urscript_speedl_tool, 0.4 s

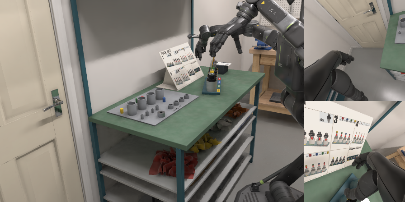R 318 468 2001, -1 100 0, -7 0 100, 62, tips 14 8 124, 24 85 125, 7 86 125, -10 40 66, -21 39 59. L 284 243 1107, -1 100 -1, 99 1 16, 96, tips 15 12 123, 21 -106 124, 4 -106 125, -13 -107 122, -28 -104 102. Base. Camera 668, -2 37 93, 100 5 0

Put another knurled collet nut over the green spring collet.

speedl(in_tool([0.011, -0.008, -0.001, -0.01, -0.01, 0.00]), a=5) # right
rq_move(89) # right
set_thumb([0.000, 0.000, 0.000]) # right
set_index([0.000, 0.000, 0.000]) # right
set_middle([0.000, 0.000, 0.000]) # right
set_ring([0.000, 0.000, 0.000]) # right
set_little([0.000, 0.000, 0.000]) # right
speedl(in_tool([-0.008, -0.014, 0.006, 0.00, 0.01, 0.00]), a=5) # left
rq_move(0) # left
set_thumb([0.000, 0.000, 0.000]) # left
set_index([0.000, 0.000, 0.000]) # left
set_middle([0.000, 0.000, 0.000]) # left
set_ring([0.000, 0.000, 0.000]) # left
set_little([0.000, 0.000, 0.000]) # left
set_base([0.140, 0.212, 0.142])
